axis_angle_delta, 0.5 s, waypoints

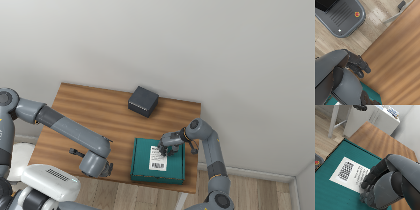R 546 -221 78, -13 1 -99, -6 100 2, 5, tips 16 36 123, 24 58 124, 6 57 124, -14 58 121. L 408 15 185, 89 -1 -45, 45 -1 89, 63, tips 17 -7 124, 27 -86 125, 6 -86 125, -16 -86 121. Base. Camera -112 -246 1323, 58 9 -81, 25 -97 8

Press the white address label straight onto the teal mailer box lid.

right position: 0.0 0.0 0.4; rotation: -0.90 -0.33 -0.29 0.1; gripper: 0.6; thumb: 0.1 0.0 0.0; index: 0.0 0.0 0.0; middle: 0.0 0.0 0.0; ring: 0.0 0.0 0.0
left position: 0.0 0.0 0.0; gripper: 6.3; thumb: 0.0 0.0 0.0; index: 0.1 0.0 0.0; middle: 0.0 0.0 0.0; ring: 0.0 0.1 0.0
base: 0.0 0.0 0.0
